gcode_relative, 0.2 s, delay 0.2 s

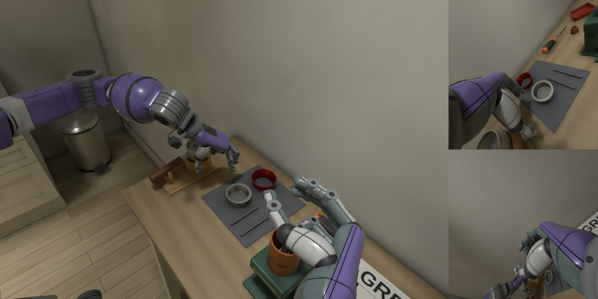R 518 -243 370, 0 100 0, 98 0 -17, 30, tips 15 24 124, 24 69 125, 6 70 125, -10 40 66. L 573 88 96, -4 2 -100, -96 26 4, 76, tips 15 -3 125, 23 -95 127, 6 -94 125, -10 -41 66. Base. Camera 346 -409 646, 34 67 -66, 89 -46 -1

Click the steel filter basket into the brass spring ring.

T1 G91 G1 X0.0 Y0.0 Z0.0 A0.0 B0.0 C0.0 S29.9
T2 G91 G1 X1.5 Y-6.6 Z-2.7 A0.0 B0.0 C0.0 S82.0
